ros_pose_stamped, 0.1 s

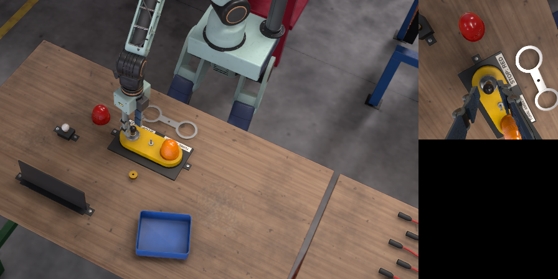R 501 -99 87, 0 0 -100, -97 25 0, 40. Camera 1472 436 1646, -55 -16 -82, -42 90 10
pose: {position: {x: 0.5011, y: -0.0989, z: 0.0874}, orientation: {x: -0.613, y: 0.790, z: 0.002, w: 0.001}}
gripper: {position: 0.0395}

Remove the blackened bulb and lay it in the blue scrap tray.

pose: {position: {x: 0.5002, y: -0.0984, z: 0.0784}, orientation: {x: -0.613, y: 0.790, z: 0.002, w: 0.002}}
